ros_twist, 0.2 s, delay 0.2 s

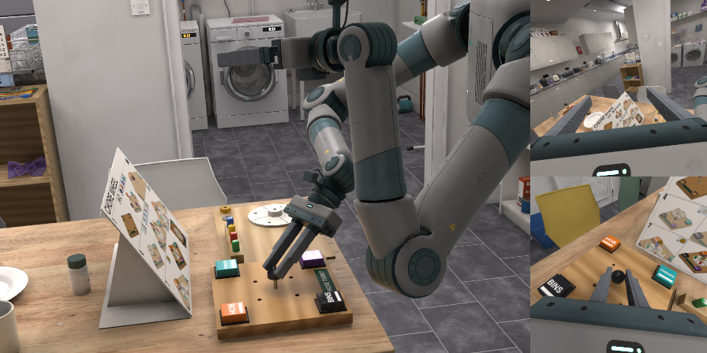R 565 119 74, 60 50 -63, 64 -77 0, 30. L 573 207 539, 70 -70 -14, -71 -70 -11, 128. Base. Camera 484 1402 738, 7 -94 -33, -100 -5 -6

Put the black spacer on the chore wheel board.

right_twist: {linear: {x: 0.000, y: 0.000, z: -0.015}, angular: {x: 0.00, y: 0.00, z: 0.00}}
right_gripper: {position: 0.000}
left_twist: {linear: {x: 0.000, y: 0.000, z: 0.000}, angular: {x: 0.00, y: 0.00, z: 0.00}}
left_gripper: {position: 0.128}
cmd_vel: {linear: {x: 0.000, y: 0.000}, angular: {z: 0.00}}
